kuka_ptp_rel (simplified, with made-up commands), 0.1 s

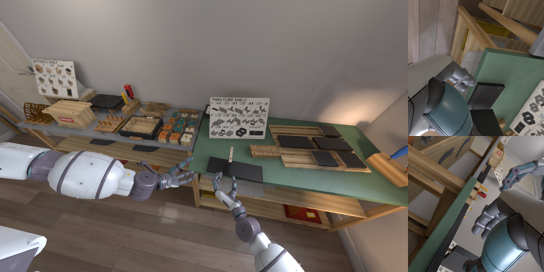R joints -3 27 -33 111 60 8 -135, 519 -46 54, 100 -7 0, 7 100 0, 50, tips 21 23 153, 30 93 155, 6 93 154. L joints 85 66 -126 131 -21 -31 -91, 498 145 144, 74 -67 0, 0 0 100, 119, tips 22 13 152, 30 -129 154, 5 -130 154. Torso joints 551. Base. Camera 131 14 754, 70 12 -71, 17 -99 0

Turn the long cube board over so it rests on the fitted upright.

R: PTP_REL {A1 0.28, A2 0.00, A3 0.02, A4 -0.18, A5 0.03, A6 -0.08, A7 0.15}
R: GRIP(49.6)
R: SET_thumb({thumb_x -0.1, thumb_y 2.1, thumb_z -0.2})
